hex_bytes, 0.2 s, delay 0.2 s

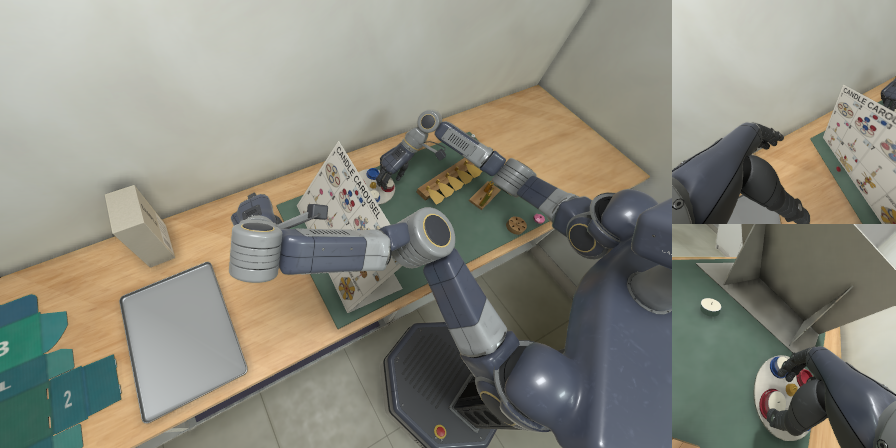R 228 912 720, 0 100 0, -85 0 -53, 48, tips 15 15 125, 24 78 126, 6 79 126, -10 41 61, -21 39 56. L -101 594 341, 14 97 18, 45 10 -89, 96, tips 15 12 123, 21 -106 124, 4 -106 125, -13 -107 122, -28 -104 102. Base. Camera 981, 3 86 51, 100 -4 0

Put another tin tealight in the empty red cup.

9FF8B67BA8037F99837EF800800800800800800800800800801803801800800800800800800800800800000800800800800800800800800800800800800800800800800800800
